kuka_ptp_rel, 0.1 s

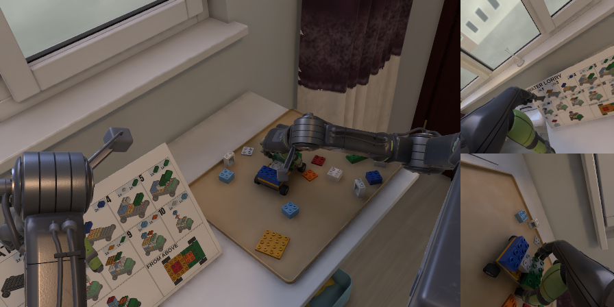R joints 25 39 -27 114 8 -96 22, 486 -331 70, -3 -45 -89, 100 -6 -1, 70, tips 16 4 125, 23 89 125, 6 89 125, -10 40 66, -21 39 59. L joints 95 48 -59 97 70 -98 42, 532 249 366, 0 0 -100, -100 0 0, 96, tips 15 12 123, 21 -106 124, 4 -106 125, -13 -107 122, -28 -104 102. Torso joints 372. Base. Camera 116 385 835, 45 -59 -67, -84 -53 -9

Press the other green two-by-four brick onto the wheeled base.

R: GRIP(63.2)
R: SET_thumb({thumb_x -0.9, thumb_y 2.5, thumb_z 0.0})
R: SET_index({index_x 0.0, index_y -3.4, index_z 0.0})
R: SET_middle({middle_x 0.0, middle_y -3.4, middle_z 0.0})
